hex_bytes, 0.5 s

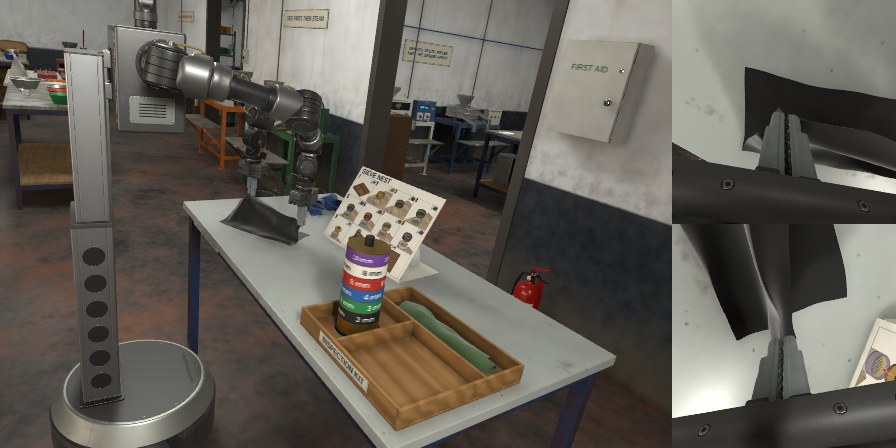R -56 576 1591, 0 100 0, 55 -1 83, 2. L -266 546 1779, 1 100 0, 85 -1 -52, 2. Base. Camera 654, 4 34 94, 99 -12 0

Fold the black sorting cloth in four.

8056536C3800807798FFB5AF7CD6338058067A8FEF800800800
